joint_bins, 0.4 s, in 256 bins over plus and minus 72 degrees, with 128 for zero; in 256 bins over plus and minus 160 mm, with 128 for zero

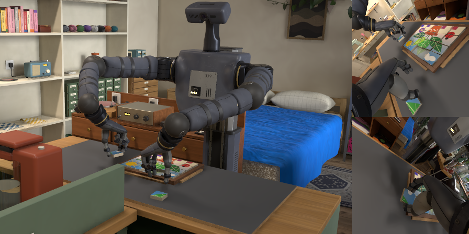R joints 95 30 -114 73 -45 91 50, 496 -164 62, 0 10 -100, -96 29 3, 37, tips 15 21 124, 24 73 125, 6 73 125, -10 42 57, -22 42 51. L joints 87 18 -103 44 137 -80 -91, 613 102 59, -5 0 -100, 34 94 -2, 56, tips 15 -11 124, 24 -82 125, 7 -82 125, -10 -40 66, -22 -39 60. Torso joints 693. Base. Camera 1718 781 540, -85 -48 -22, -50 87 3

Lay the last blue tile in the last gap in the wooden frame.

124 127 132 141 142 77 187 60 128 128 128 128 128 128 128 128 128 128 129 127 128 128 128 126 135 130 128 124 149 148 150 128 128 128 128 128 128 128 128 128 128 128 128 128 128 128 129 128 128 128
